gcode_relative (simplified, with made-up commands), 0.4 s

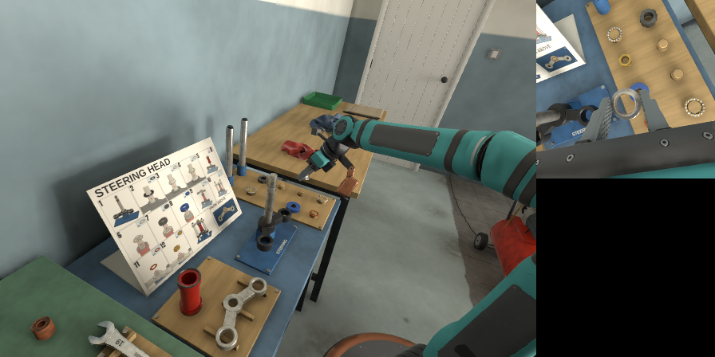R 633 -86 169, 47 19 -86, 24 -97 -8, 40. Camera 124 575 642, 61 -59 -52, -64 -76 11

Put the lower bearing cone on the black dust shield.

G91 G1 X-22.2 Y70.9 Z53.1 A0.2 B0.2 C8.9 S30.5
